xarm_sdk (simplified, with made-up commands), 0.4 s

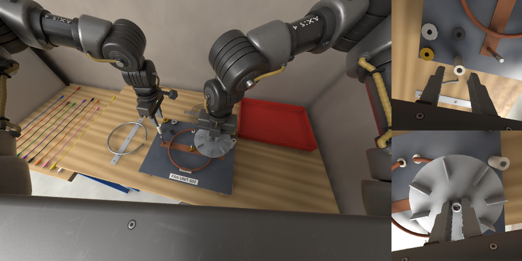R 376 -48 174, 0 0 -100, -18 -98 0, 15. L 461 180 163, 0 0 -100, -98 18 0, 36. Base. Head 3 55. Camera 123 3 583, 57 3 -82, 5 -100 0
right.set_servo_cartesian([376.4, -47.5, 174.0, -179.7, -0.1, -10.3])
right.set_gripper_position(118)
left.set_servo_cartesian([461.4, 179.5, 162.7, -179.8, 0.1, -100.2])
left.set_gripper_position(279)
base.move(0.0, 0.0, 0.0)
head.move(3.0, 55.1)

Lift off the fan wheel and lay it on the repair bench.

right.set_servo_cartesian([378.5, -151.0, 165.3, -180.0, 0.0, -10.3])
right.set_gripper_position(71)
left.set_servo_cartesian([410.6, 95.6, 163.1, -179.9, -0.1, -100.2])
